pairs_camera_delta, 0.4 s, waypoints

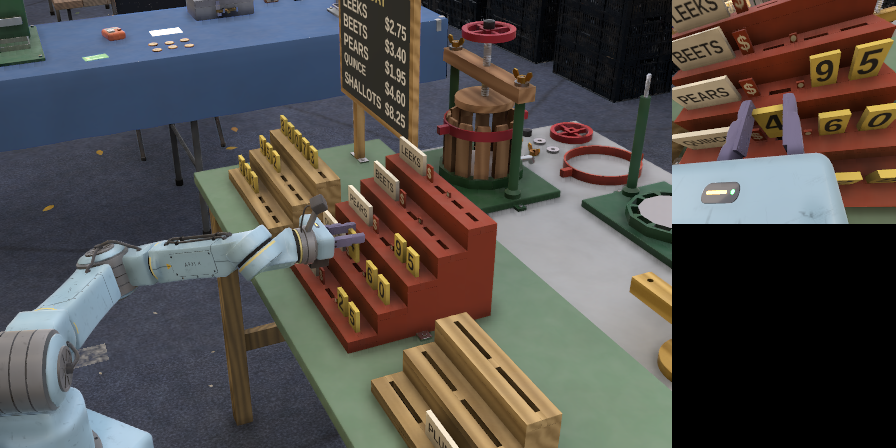R 38 24 1518, 93 -14 34, 37 44 -82, 33. Base. Camera 893, -3 -88 -48

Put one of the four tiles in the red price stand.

position x=+6 y=+10 z=+5 rotation rx=+0.0 ry=+0.1 rz=+0.0 grip=-33 | base forward=+0 left=+0 turn_left=+0.0
